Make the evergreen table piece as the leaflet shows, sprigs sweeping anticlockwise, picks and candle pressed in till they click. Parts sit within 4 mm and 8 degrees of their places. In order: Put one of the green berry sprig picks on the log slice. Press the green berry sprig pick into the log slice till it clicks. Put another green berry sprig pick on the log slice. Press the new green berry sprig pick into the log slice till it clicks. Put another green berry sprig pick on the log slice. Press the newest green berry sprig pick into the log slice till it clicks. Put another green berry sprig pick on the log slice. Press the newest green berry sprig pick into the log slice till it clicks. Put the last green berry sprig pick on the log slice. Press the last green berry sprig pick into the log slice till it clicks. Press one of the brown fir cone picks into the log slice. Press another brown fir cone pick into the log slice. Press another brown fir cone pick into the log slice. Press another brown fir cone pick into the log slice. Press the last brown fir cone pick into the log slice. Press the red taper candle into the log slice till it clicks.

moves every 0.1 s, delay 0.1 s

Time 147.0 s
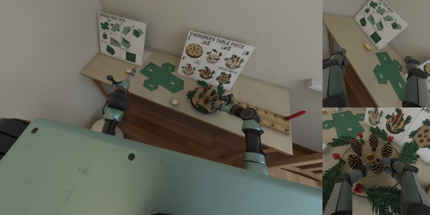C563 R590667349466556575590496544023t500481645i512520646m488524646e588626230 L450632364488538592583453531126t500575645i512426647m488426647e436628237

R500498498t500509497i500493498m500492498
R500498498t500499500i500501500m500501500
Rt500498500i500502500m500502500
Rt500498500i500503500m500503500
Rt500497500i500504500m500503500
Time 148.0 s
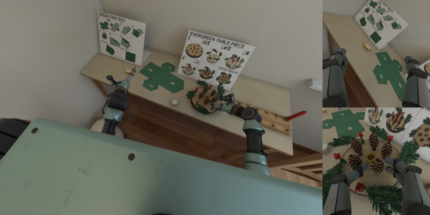C563 R590666347466558574590497544037t500473645i512527646m488528647e588626228 L450632363487538592583453531126t500575645i512426647m488426647e436628235

hold
R501489496t500501500m500499500
R503477493t500509498i500493499m500493498
R507468489500502500500t500521493i500484495m500484495
R513466487500505500500t500501500i500498500m500497500
R524473485500510500500t500504500i500496500m500495500
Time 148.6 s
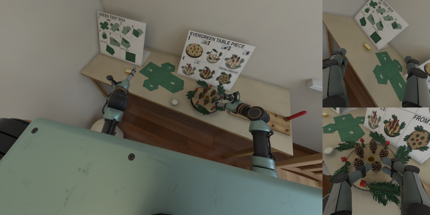C563 R592656344468558575591497542015t500485642i512517644m488518644e592624224 L450632363488538592583453531126t500575645i512426647m488426647e436628235

R535485485500514501500t500490504i500506503m500506503
R540494486501516501500
R541498487501518500500i500504501
R541499487501519500500m500502500
R538498488501519500500
